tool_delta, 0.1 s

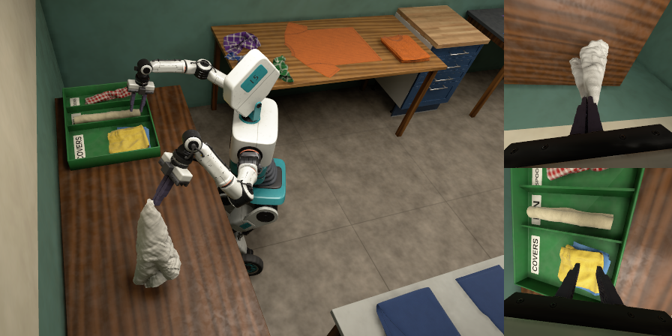R -437 1437 1625, -22 97 -12, 91 25 33, 40. L -191 1146 828, -43 82 -38, 59 -7 -81, 2. Base. Camera 1606, 9 74 66, 99 -12 0

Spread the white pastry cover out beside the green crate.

R500500500 L509459482505502498499 B500500500
